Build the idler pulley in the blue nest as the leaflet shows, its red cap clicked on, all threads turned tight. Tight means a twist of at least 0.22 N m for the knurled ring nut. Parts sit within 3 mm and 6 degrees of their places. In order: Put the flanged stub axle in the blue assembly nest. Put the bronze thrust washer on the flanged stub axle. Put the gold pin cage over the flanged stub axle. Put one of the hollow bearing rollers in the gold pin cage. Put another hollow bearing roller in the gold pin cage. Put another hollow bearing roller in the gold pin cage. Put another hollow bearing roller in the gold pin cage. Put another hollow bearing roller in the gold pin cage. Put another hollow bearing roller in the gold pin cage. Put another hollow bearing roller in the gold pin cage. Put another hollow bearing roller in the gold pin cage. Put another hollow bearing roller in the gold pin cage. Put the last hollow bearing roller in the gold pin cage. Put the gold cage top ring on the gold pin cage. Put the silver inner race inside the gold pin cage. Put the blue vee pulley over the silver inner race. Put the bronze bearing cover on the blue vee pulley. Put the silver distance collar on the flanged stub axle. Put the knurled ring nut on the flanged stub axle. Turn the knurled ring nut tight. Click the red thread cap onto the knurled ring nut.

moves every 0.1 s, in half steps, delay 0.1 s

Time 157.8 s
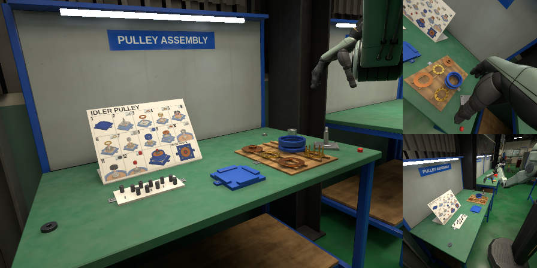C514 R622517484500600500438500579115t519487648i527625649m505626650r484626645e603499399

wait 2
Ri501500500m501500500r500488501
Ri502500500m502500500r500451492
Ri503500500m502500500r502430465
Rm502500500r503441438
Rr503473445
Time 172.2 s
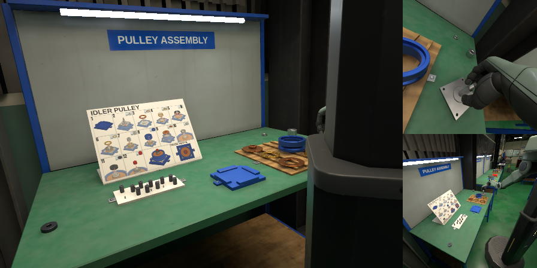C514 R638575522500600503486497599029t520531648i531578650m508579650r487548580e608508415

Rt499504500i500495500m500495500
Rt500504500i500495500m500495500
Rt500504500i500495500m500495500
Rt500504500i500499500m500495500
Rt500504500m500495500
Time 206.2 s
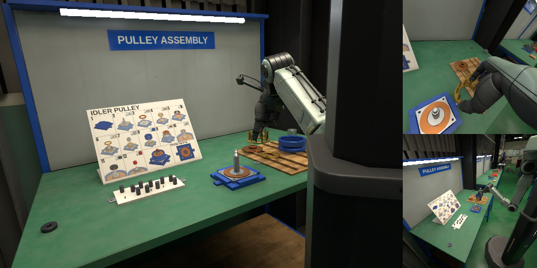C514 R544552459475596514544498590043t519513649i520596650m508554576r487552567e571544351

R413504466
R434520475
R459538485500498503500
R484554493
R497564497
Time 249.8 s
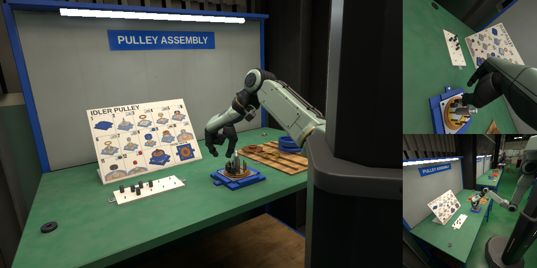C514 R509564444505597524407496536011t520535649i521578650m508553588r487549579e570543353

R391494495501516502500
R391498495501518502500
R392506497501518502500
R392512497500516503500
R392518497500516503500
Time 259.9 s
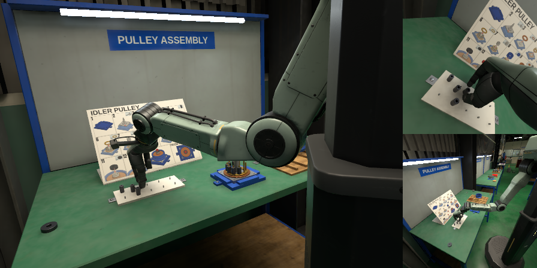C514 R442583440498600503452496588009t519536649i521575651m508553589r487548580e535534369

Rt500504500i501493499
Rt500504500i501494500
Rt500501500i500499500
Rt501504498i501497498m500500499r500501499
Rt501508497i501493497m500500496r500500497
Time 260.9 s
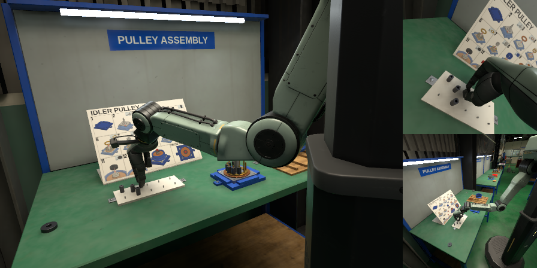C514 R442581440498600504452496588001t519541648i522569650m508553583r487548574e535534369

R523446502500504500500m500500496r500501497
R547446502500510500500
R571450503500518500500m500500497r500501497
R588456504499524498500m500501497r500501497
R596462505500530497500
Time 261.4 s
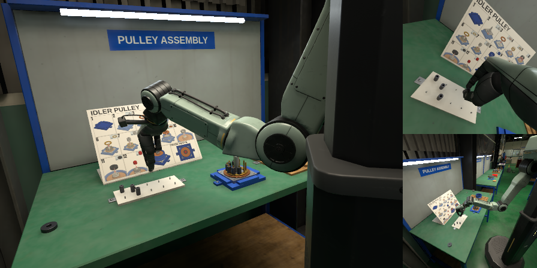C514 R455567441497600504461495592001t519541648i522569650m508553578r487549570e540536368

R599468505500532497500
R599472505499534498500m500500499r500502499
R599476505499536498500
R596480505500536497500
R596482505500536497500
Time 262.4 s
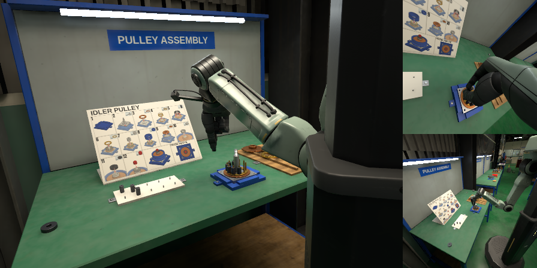C514 R509556444500600504526496597002t519541648i522569650m508554576r487552567e558542360

R596524505500526497500
R582540504500520497500
R558548503500514497500
R528546502
R508532501
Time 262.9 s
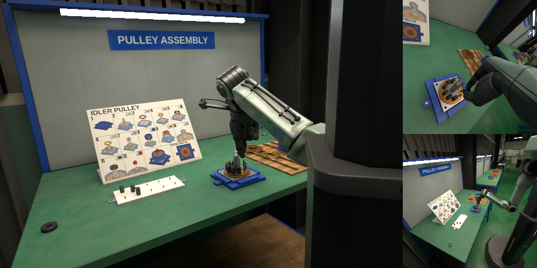C514 R530565446502600504544496590002t519541648i522569650m508554576r487552567e568543352

R502516499
R500502500
hold
hold
R500506503
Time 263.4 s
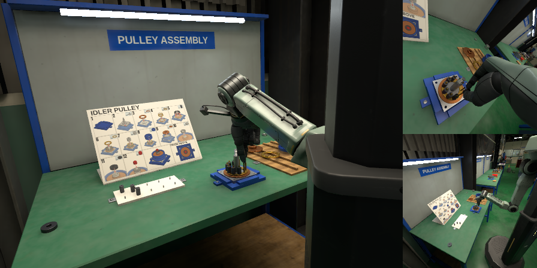C514 R531568446502600504544495590002t519541648i522569650m508554576r487552567e569544351

R498514504
R500518503
R500516500
R500508500
hold
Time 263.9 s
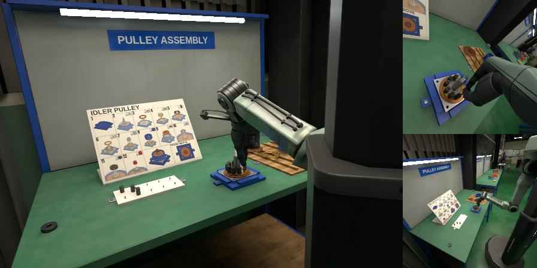C514 R531572446502600504544495590002t519541648i522569650m508554576r487552567e570544350

hold
R500500500t501504499i501495499
Rt501500500i500499500
Rt500499500i500501500
hold
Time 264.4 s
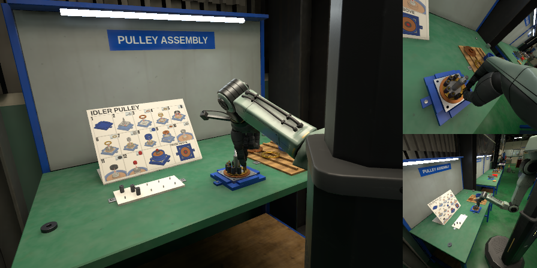C514 R531572446502600504544495590003t520540648i522570650m508554576r487552567e570544350

Rt500499500i500501500
Ri500501500
Rt500495500i499506500m500500501r500500501
Ri499507500m500500502r500498505
Rt500497500m500499508r500499506
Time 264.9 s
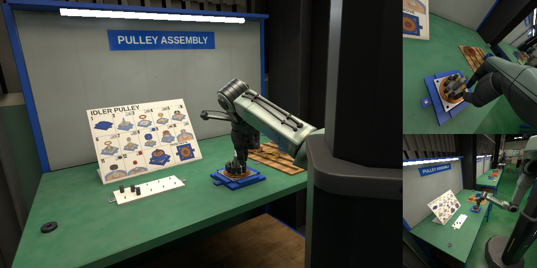C514 R531572446502600504544495590008t519536648i521574650m508554576r487552568e570544350

Rm500499505r500499506
R500488500m500499508r500499506
R500466500m500500506r500498505
R489444499m500500506r500498504
R473428496
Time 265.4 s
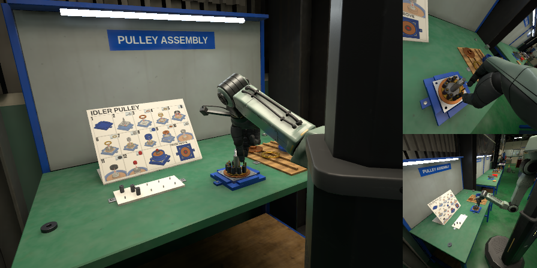C514 R530566446502600504544495590012t519535648i521578650m508552587r487549578e569544351

R453428490m500500502
R429442487r500500501
R413462484497498500500
R404480482
R401494482498498501500
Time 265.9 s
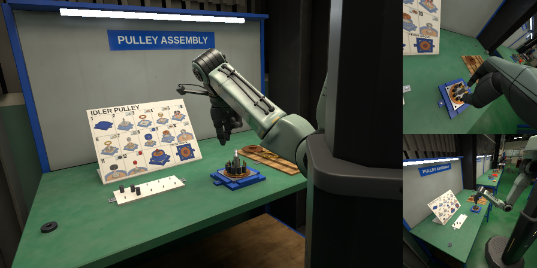C514 R513551443502600504543495590012t519535648i521578650m508552589r487548580e557542361

R401504482
R402512481500498500500
R404518482
R404524482500496503500
R404528482
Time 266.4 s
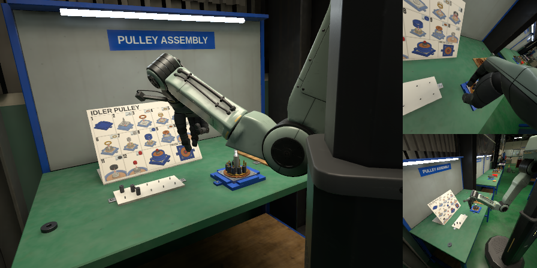C514 R485554437503600504542495591012t519535648i521578650m508552589r487548580e542537365

R406532482
R409536483498498501500
R409540483
R410544484500498503500
R416548485
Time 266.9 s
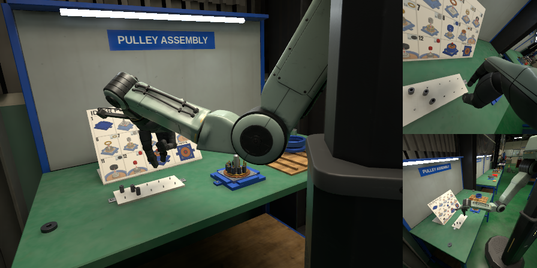C514 R459564432503600504540495591012t519535648i521578650m508552589r487548580e527531367

R422552485
R438554489
R465554493
R486548499
R498534501
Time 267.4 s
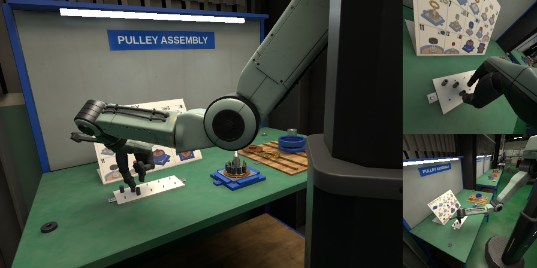C514 R443579428503600504540495592012t519535648i521578650m508552589r487548580e515523367

R501520502
R503510500
R500502500
R500500500
hold
Rt500502501i500496500
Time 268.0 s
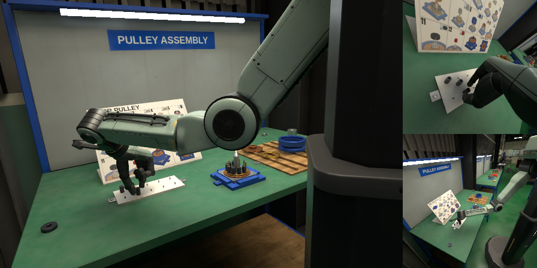C514 R443583429502600504540496592012t519535648i521578650m508552589r487548580e515523367

Rt500504500i500494500
R502500499t500505500i501494500
Rt500505500i501494500
Rt500504500i501494500
Rt500504500i501494500
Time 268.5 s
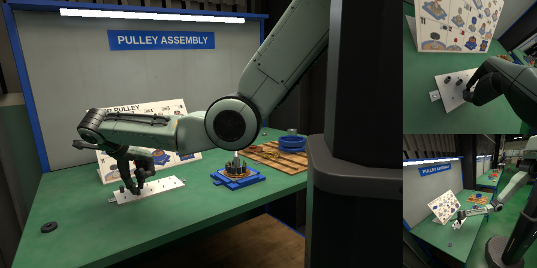C514 R443583428501600504540496592003t519540649i521571651m508553589r487548580e515523367

Rt500503499i500496499
Rt501507498i501494497m500500498r500501498
Rt501511497i501490496m500499496r500500496
hold
R500490500t502511497i502490497m500500496r500500496
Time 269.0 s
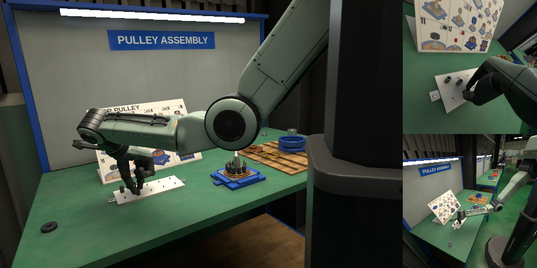C514 R443583428501600504540496592001t519541649i522569650m508552587r487548577e515523367

R500472500m500500496r500500497
R507456502m500500496r500500497
R519444504500498500500m500500496r500501497
R542440509
R565442515499498498500m500500496r500501497
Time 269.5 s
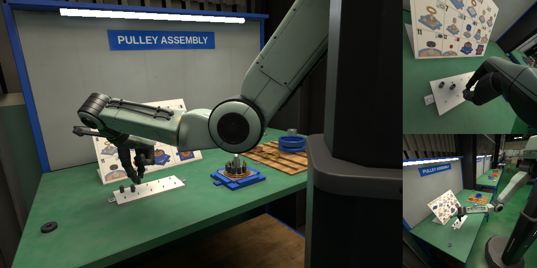C514 R446572429501600504539496592000t519541649i522569650m508552580r487549572e517525367

R582446520500496497500
R589450522502496499500m500501497r500501497
R592456522500496500500
R595460522499496498500
R595464522500496497500m500501499r500501499
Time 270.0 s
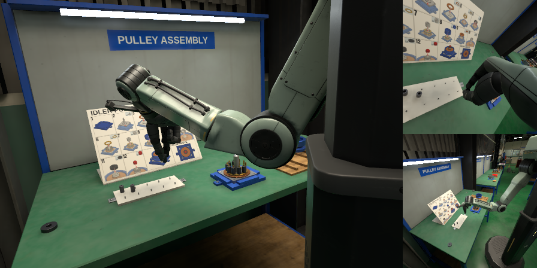C514 R469558435500600504535496593001t519541649i522569650m508553576r487550568e532533366

R595468522500496497500
R596472524502496499500
R599476524502494499500
R599480524
R599484524499496498500
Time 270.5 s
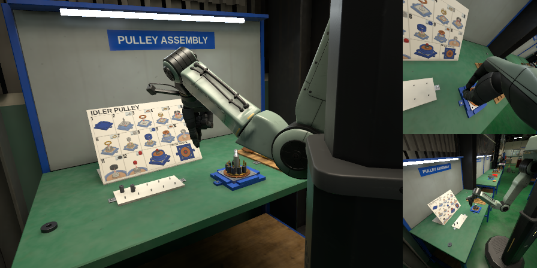C514 R496550442501600504531496595001t519541649i522569650m508554576r487551567e547539365

R599494524499494498500
R597504522502496499500
R595518522502496499500
R591536520
R574556516502498499500
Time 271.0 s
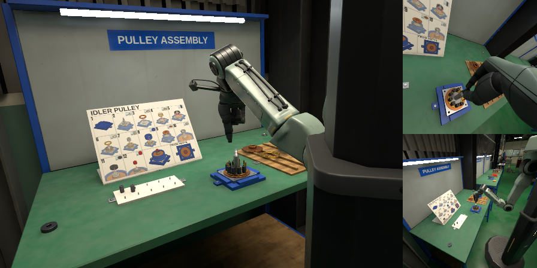C514 R523551448501600504526496596001t519541649i522569650m508554576r487551567e561542360

R550570513502498499500
R528568505
R511556501
R500536500
R498514501
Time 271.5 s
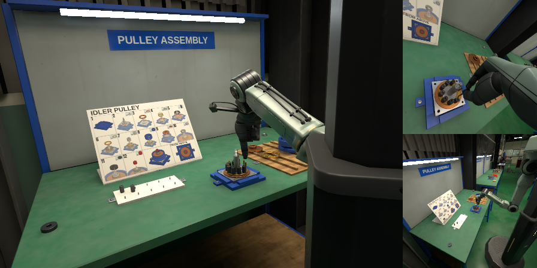C514 R533567451501600504525496597001t519541649i522569650m508554576r487551567e570544350

R500502500
Rt503510497
hold
R499504498
R500510497
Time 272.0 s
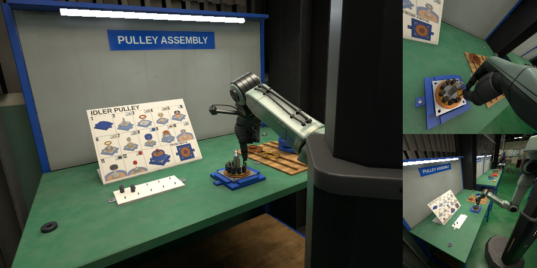C514 R533568451501600504525496597001t520541649i522569650m508554576r487551567e570544350

R502514499
R502516499
R502512499
hold
hold
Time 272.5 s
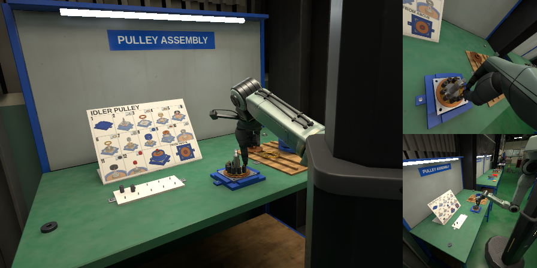C514 R533572450501600504525496597001t520541649i522569650m508554576r487551567e571544348

R500500500
hold
Rt501505499i500495499
Rt500501500i500499500
Rt500499500i500501500
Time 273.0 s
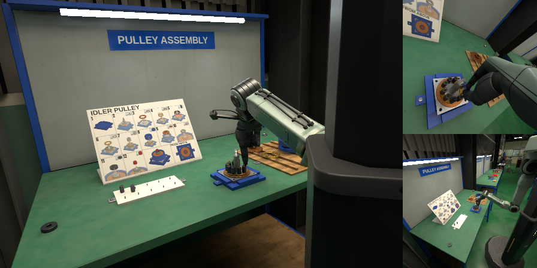C514 R533572450501600504525496597002t520541649i522570651m508554576r487551567e571544348

hold
Rt500499500
Rt500499500i500501500
Rt500495499i499505499m500500501r500500501
Rt500494499i499508499m500500502r500498506
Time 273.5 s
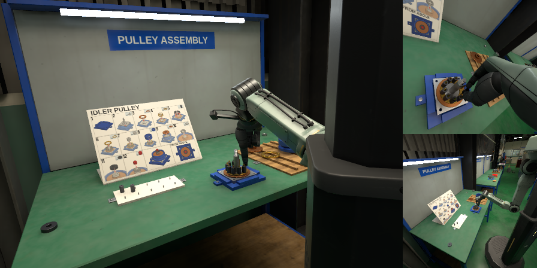C514 R533572450501600504525496597005t520539649i522571651m508554576r487551567e571544348

Rt500496500i499506500m500498508
Rm500499505r500499506
R497488500m500499508r500499506
R496464498m499500506r500499506
R480446498m499500506
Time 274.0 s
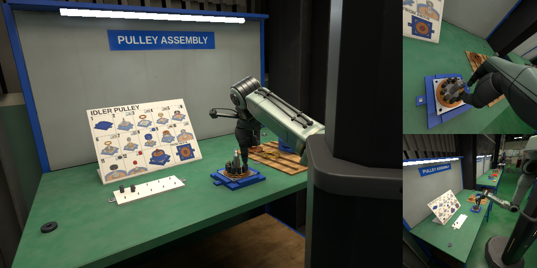C514 R533570450501600504525496597012t520534649i521578651m508552584r487549577e571544348

R455436493500498500500
R428440490m500500502
R410456487
R401470485
R396480483499498498500
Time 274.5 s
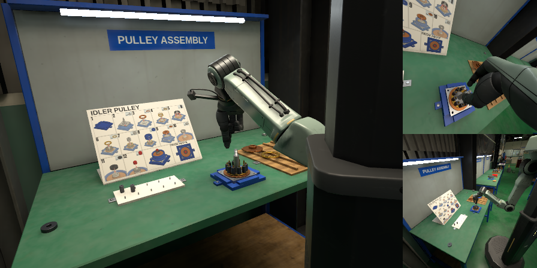C514 R515555448501600505525495597012t520534649i521578651m508552589r487548579e563543358

R395488484
R395494484498498501500
R395500484
R398506484500498503500
R398510484500496503500
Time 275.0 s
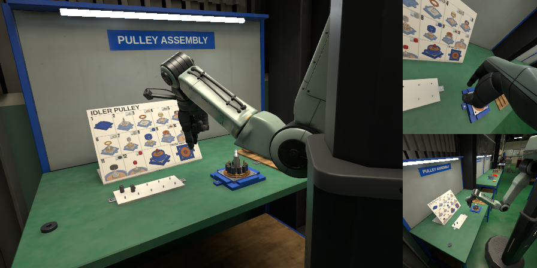C514 R486553443502600504523495597012t520534649i521578651m508552589r487548579e546538365

R396514483
R398520484
R399526486500498500500
R402532486
R405540484500498503500
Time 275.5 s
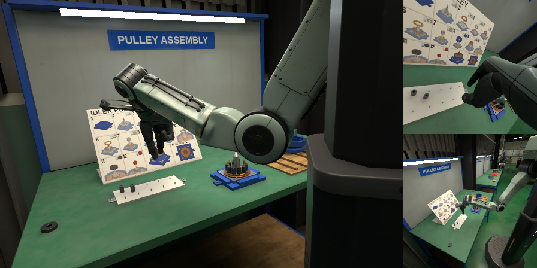C514 R458559438502600505521495598012t520534649i521578651m508552589r487548579e529531368

R413552487
R424564488500498503500
R445568491
R472566498
R490556501
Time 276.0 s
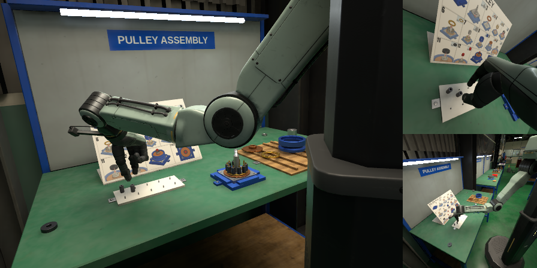C514 R437575434502600504521495598012t520534649i521578651m508552589r487548579e515523369

R500542500
R503524500
hold
R501502502
hold
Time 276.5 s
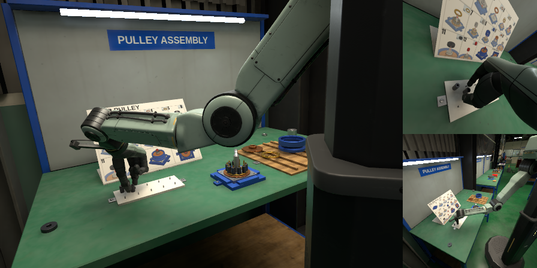C514 R437583434501600504520496598012t520534649i521578651m508552589r487548579e514522369

hold
Rt500503500i500495500
Rt500505500i500494500
R503500500i501493500
Rt500504500i501493500
Rt500504500i501493500
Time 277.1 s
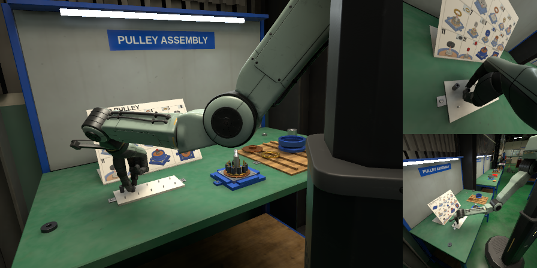C514 R437583434501600504520496598004t520539649i521572651m508552589r487548579e514522369

Rt500504500i501493500
Rt500503499i500496498
Rt501507498i501493497m500500498r500500498
Rt501511496i501490495m500500496r500500496
hold
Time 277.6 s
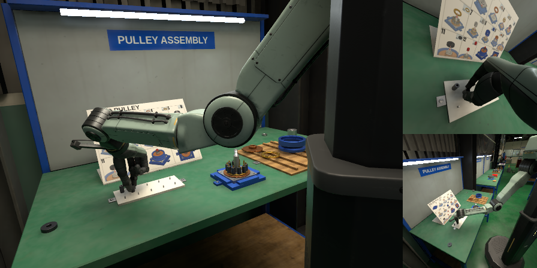C514 R437583434501600504520496598002t520540649i522568650m508552588r487548578e515522369

R500488500t501511497i502489497m500500496r500500496
R500472500m500500496r500500497
R508454501500498500500m500500496r500500497
R524442503m500500496r500501497
R545438509500494500500
